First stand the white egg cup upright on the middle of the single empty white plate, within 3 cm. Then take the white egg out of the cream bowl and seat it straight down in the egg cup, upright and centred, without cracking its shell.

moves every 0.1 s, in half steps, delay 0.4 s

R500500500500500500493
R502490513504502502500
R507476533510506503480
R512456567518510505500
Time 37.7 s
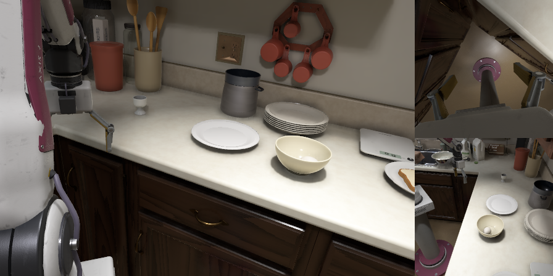C526 R426596408500600500594500533144

R520440601527514505477
R526432627530518507500
R531432645533520506490
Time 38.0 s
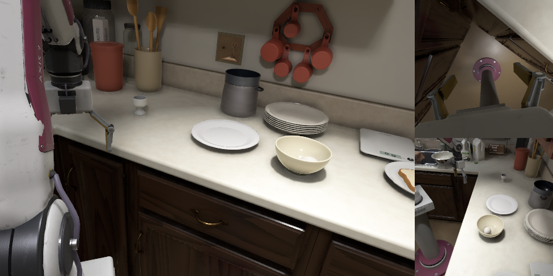C526 R426596408500600500594500533144

R532440654533520506500
R533448662531518505493
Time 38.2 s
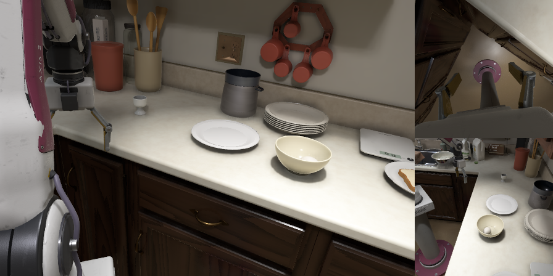C526 R426594411499600504595500532124

R535460667529518504500
R535470670527516505494
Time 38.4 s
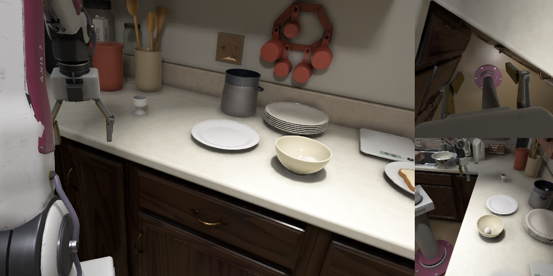C526 R428589420498599511596499528113

R537482671525516504500
R536490672525514504491
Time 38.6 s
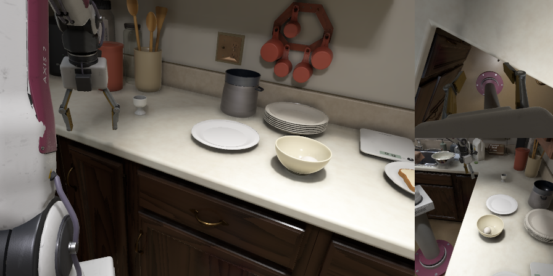C526 R430584431497598519597499522103

R535494670526514502500
R535496667528512503500
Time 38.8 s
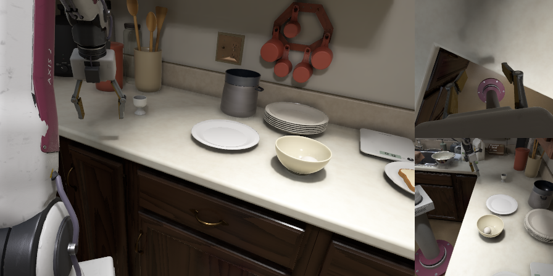C526 R433580443496596526598499518095

R531498652526512502500
R528498628523510503500
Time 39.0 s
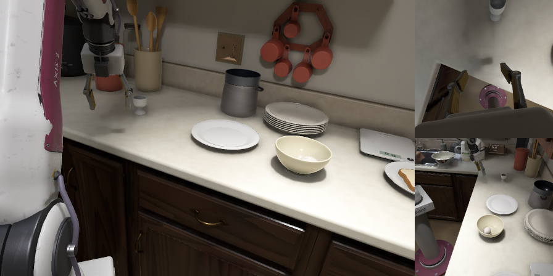C526 R435579456496595532599499514089

R518500591
R511500553
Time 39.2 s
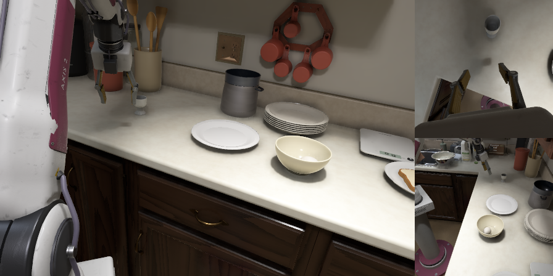C526 R438578468497593537600499510080

hold
R502500510504500500500
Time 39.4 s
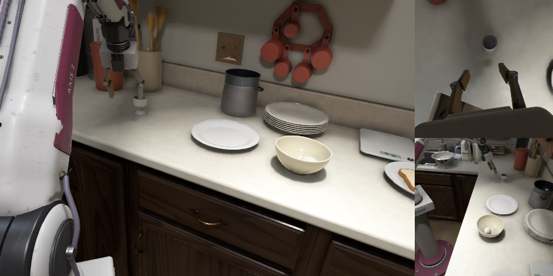C526 R441578480497590543600500507080

hold
R500500500
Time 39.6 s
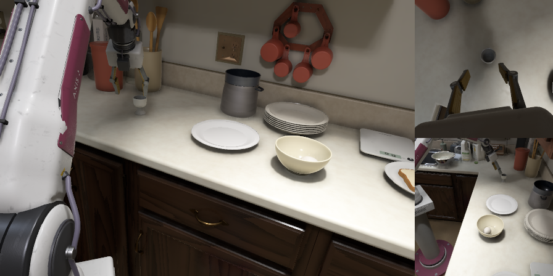C526 R443577489498588548600500504080

hold
hold
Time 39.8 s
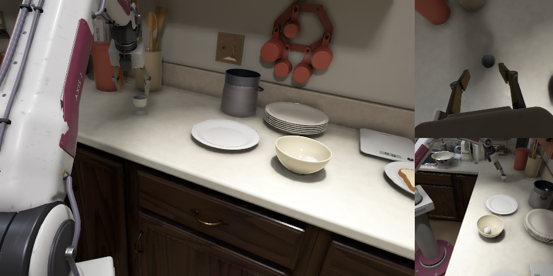C526 R443577492498587549600500504080

R503510508
R506528519
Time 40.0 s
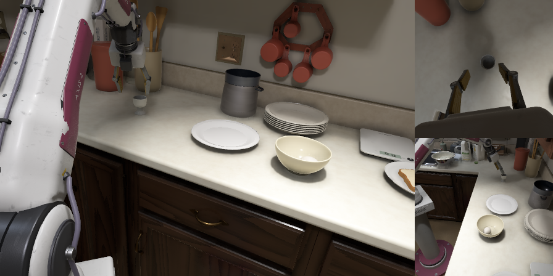C526 R443578492498587550600500504080

R510548532
R514562541
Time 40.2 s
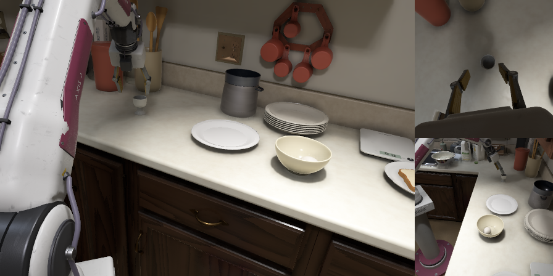C526 R443578492498587550600500504080

R515568544
R515566544
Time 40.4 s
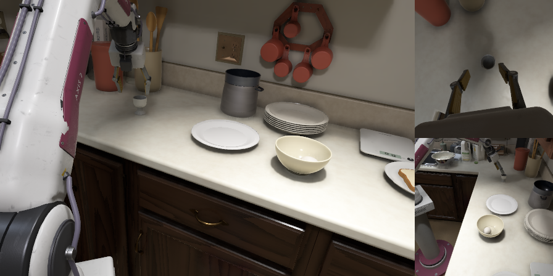C526 R443578492498586550600500504080

R513554536
R508536524
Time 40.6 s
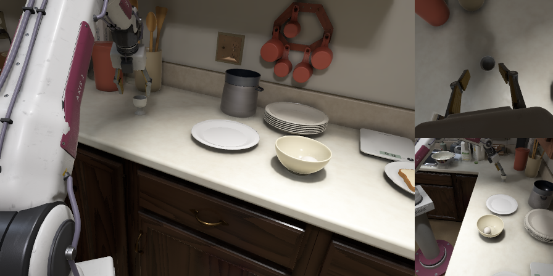C526 R444580494498587550600500504080

R505520512
R502508505
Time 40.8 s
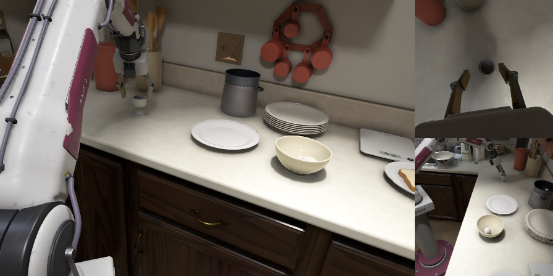C526 R445585497498587550600500504080

hold
R500502500500500500465
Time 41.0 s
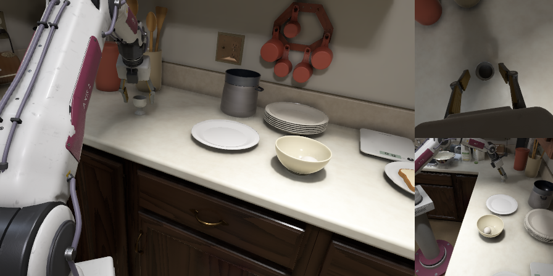C526 R446590500498587550600500504080

R500500500
hold
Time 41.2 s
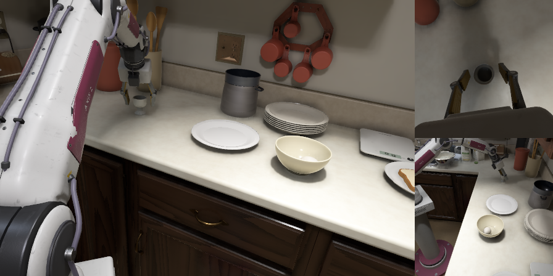C526 R446592502498587550600500504080

hold
hold
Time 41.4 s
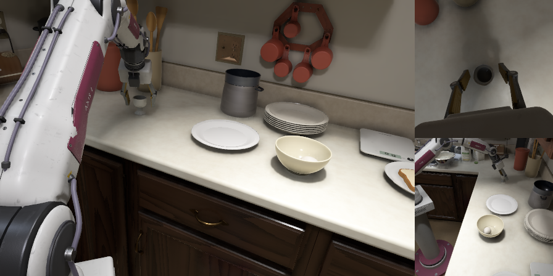C526 R447592502498587550600500504080

hold
R500500500500500500496
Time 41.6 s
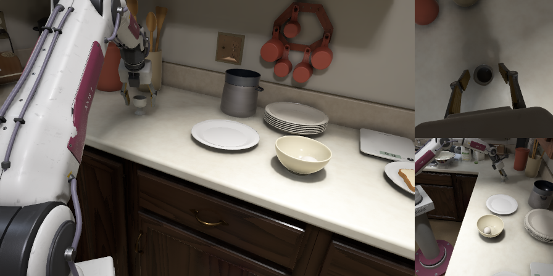C526 R447593502498587550600500504080

hold
hold
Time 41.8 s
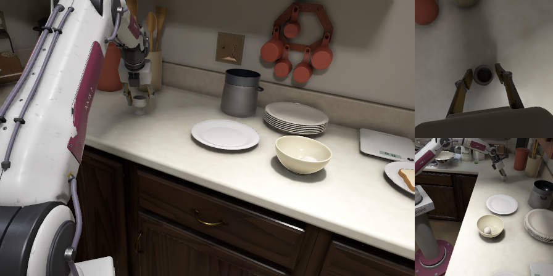C526 R447593502498587550600500504049

hold
R508474497503502499500
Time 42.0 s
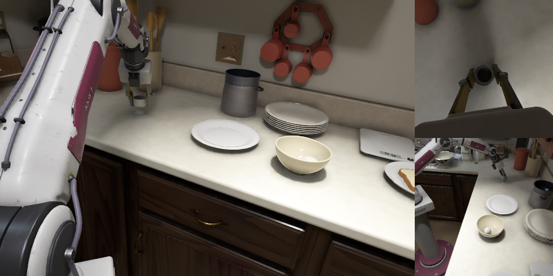C526 R447593502498587550600500504047

R521448491507504499500
R557428473507510499500
R595428452506514501500
R631448435502520501500
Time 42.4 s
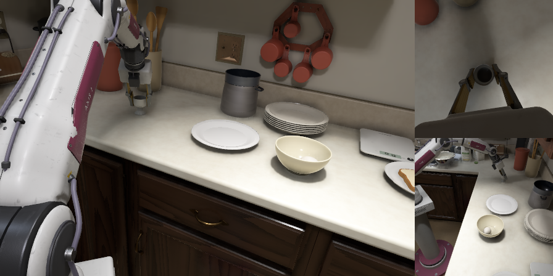C526 R447593502498587550600500504047

R650468425497524501500
R660486419496528500500
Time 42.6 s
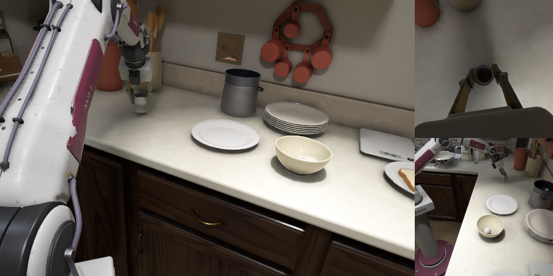C526 R448589501499586552600500503047

R663494416496530500500
R666496415496530498500
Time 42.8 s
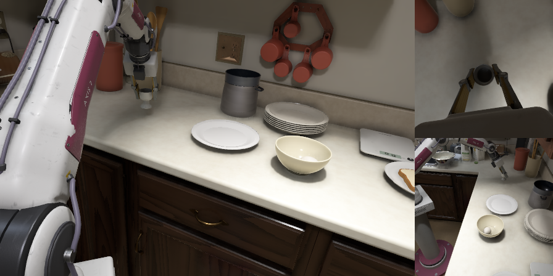C526 R455583498500585553600500499047

R666496415498530499500
R666496415498530499500
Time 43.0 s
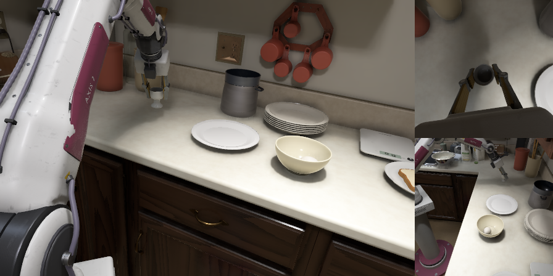C526 R466581493503585553600500493047

R665496417500530500500
R665500417501532498500
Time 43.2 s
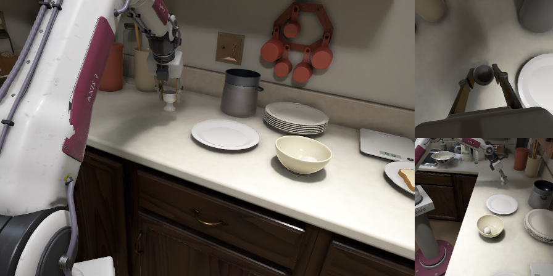C526 R478580486507585552599501486047

R659508421501530498500
R629530434498526499500
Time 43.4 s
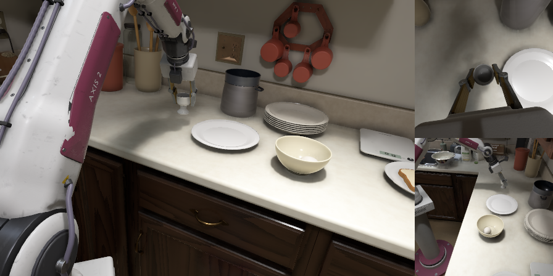C526 R491580480511585551598500478047

R593552452495518502500
R553562471
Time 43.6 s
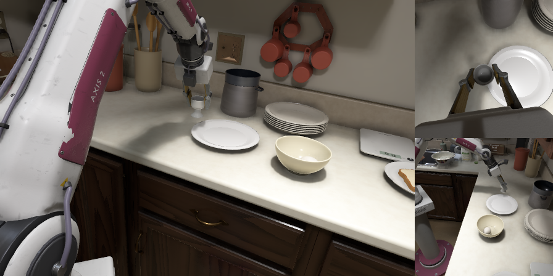C526 R503580474515585550596501471047

R525558486496506500500
R510540494
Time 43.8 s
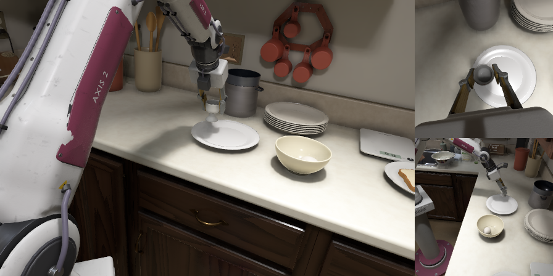C526 R515580468519585549593501464047

R503526499
R500512500
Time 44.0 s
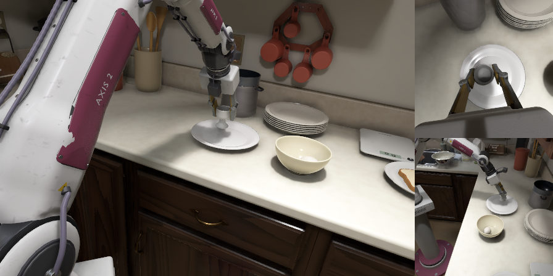C526 R522584464520586547591501459047

hold
hold
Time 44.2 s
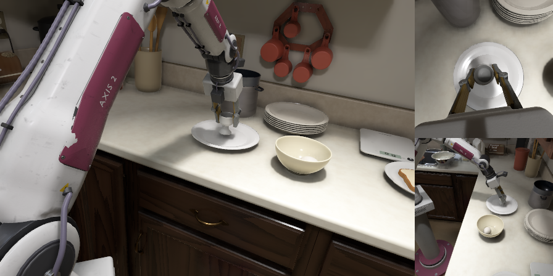C526 R524589463521586546591500458047

hold
hold
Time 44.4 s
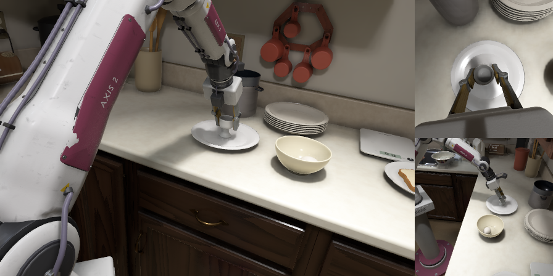C526 R524591463521586545591500457047

R500502500500500500537
hold
hold
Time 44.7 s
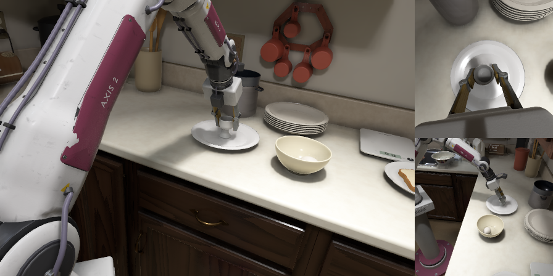C526 R524591463522586546590500457047

hold
hold
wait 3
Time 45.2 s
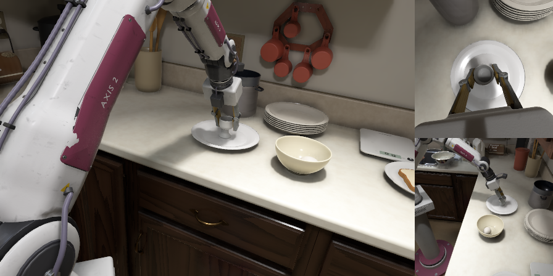C526 R524591463521586545590500457050

R499484497
R498456495505500498500
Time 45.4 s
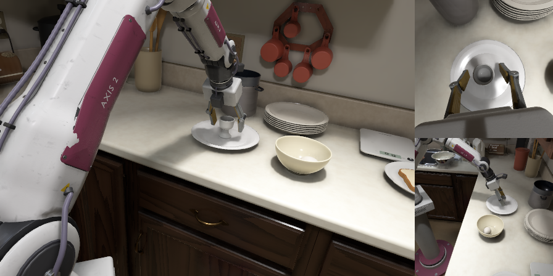C526 R524591463521586545590500457084

R502424488516512504500
R511404479535534516500
R525408470551562531500
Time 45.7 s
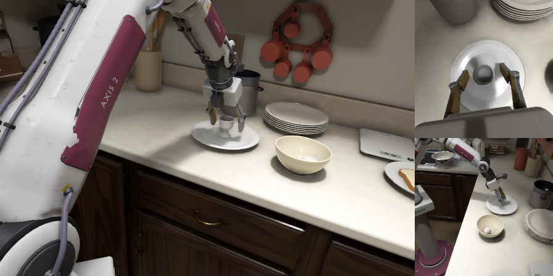C526 R524591463522586545590500457084

R537430463565586548500
R547456461567596553500
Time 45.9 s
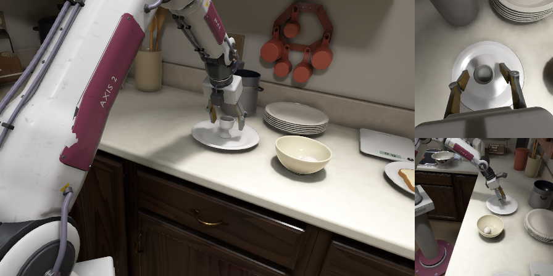C526 R524588463522586546590500457084

R548474464563594551500
R546484468556586545500
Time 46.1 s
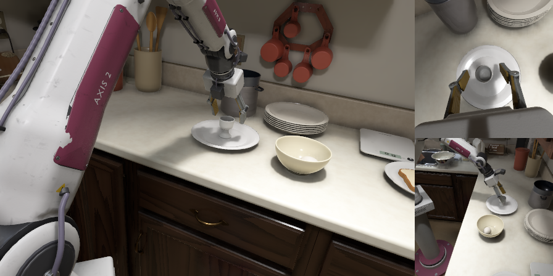C526 R525581462523583552587507451084

R543488470551580540500
R541490469547576536500
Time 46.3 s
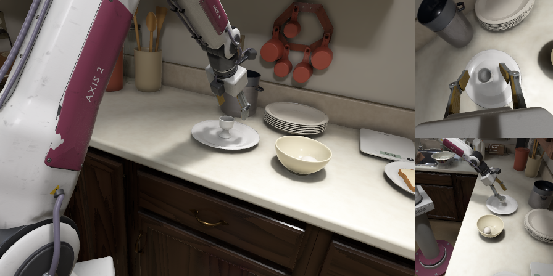C526 R527575459525576560572526436084

R541492469544572532500
R539494468542572528500
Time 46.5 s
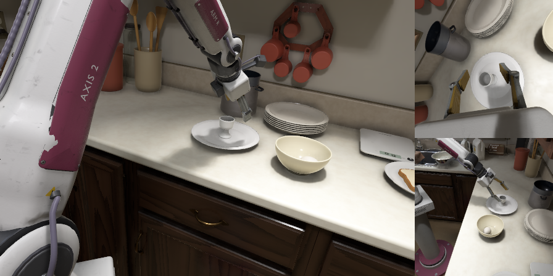C526 R531574456531569565550547427084

R545492465548582529500
R555492459558600532500
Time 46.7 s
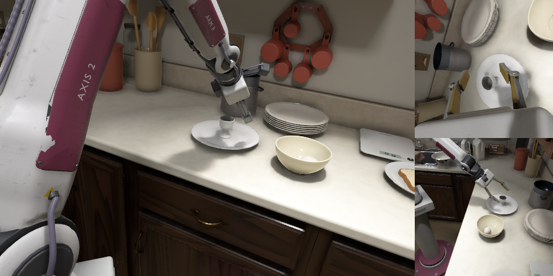C526 R534572454537564567529560426084

R563494452567616535500
R569498446572626535466
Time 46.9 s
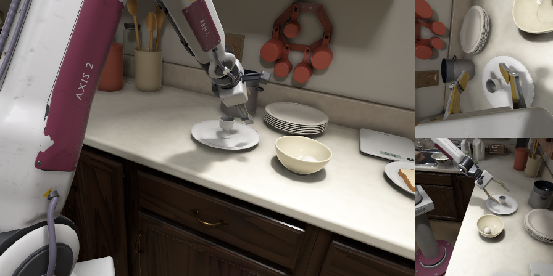C526 R537572452544560566509571430084

R569502441574632532500
R570504440574634527500
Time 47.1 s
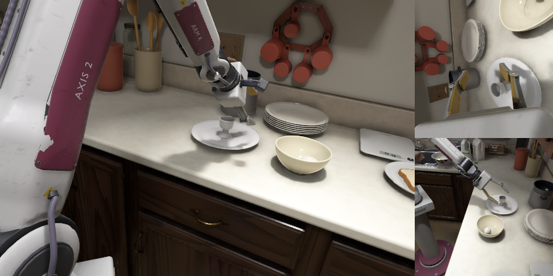C526 R540571450553556564490578439084

R567508440574636523500
R565510441573636520500
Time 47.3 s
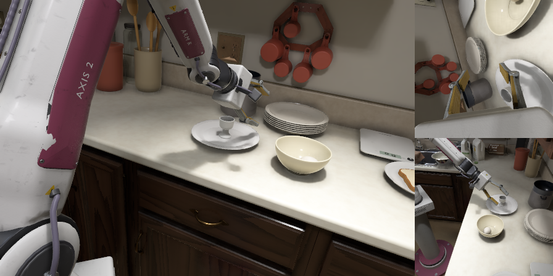C526 R545570447565552555467585460084

R558514445572634517500
R555516447570630516500
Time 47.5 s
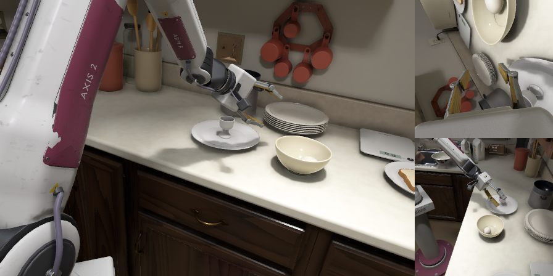C526 R551570442577549541451586491071

R550516452569626518500
R548516455568620517500
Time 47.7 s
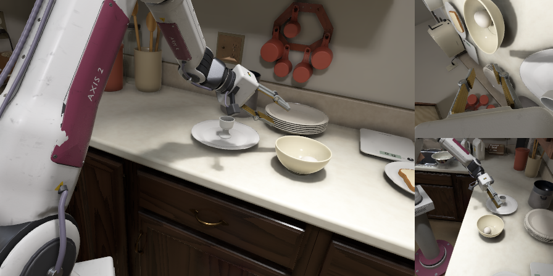C526 R556570438585548521448582525050

R545518458565616518500
R544518460562610519500
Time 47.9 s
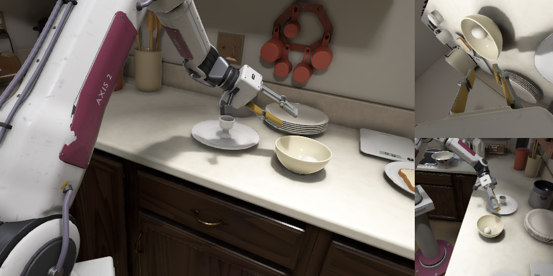C526 R560571434586550501458572556050

R542518463561606521500
R541518465560600523500
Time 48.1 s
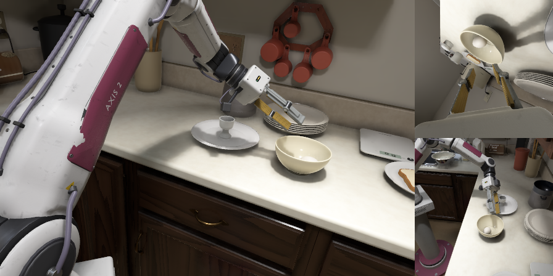C526 R564572430581556483477558578050

R540518467558596523500
R539516468552586525500
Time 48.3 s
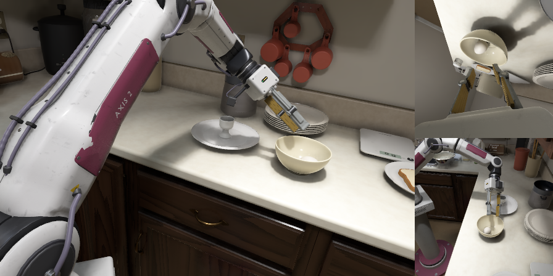C526 R568573427571563470500543590050

R534514473544572523500
R526510480535554519500
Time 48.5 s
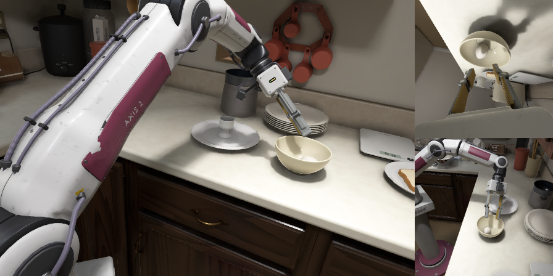C526 R571575424558572463524528593050

R515508488523534512500
R508504493
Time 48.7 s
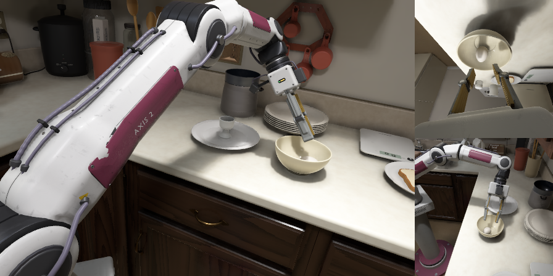C526 R574576421544581462545517588050

hold
hold
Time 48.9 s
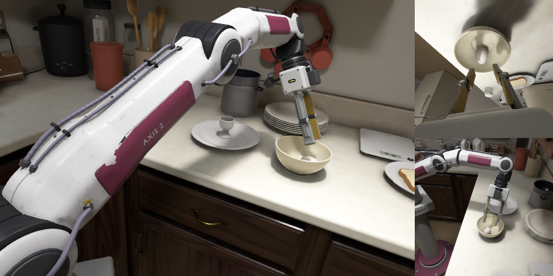C526 R577577419532588465560510579050

hold
hold
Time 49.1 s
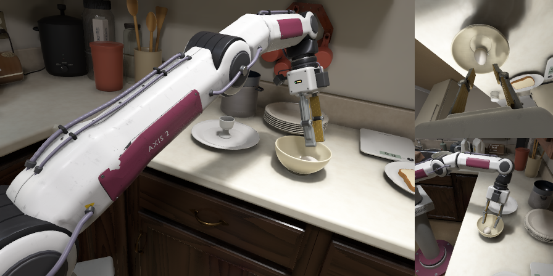C526 R578578418525591468567507574050

R498524495500504504500
R496548491503510508500
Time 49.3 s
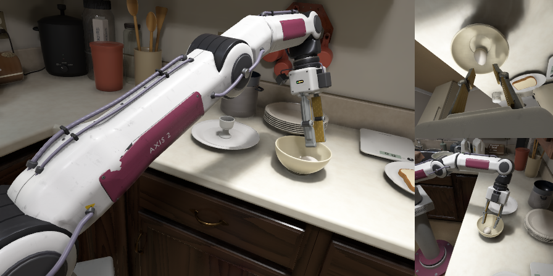C526 R578578418524592468568507573050

R496564487502512510500
R496566487
R497560489
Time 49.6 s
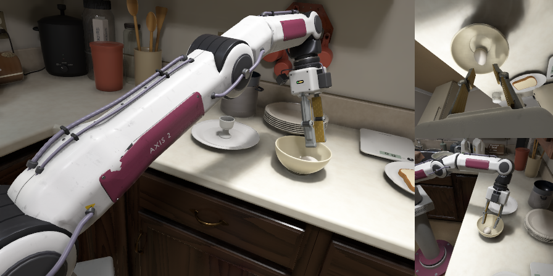C526 R578578418524592468569507572050

R497552492501502503500
R498536495
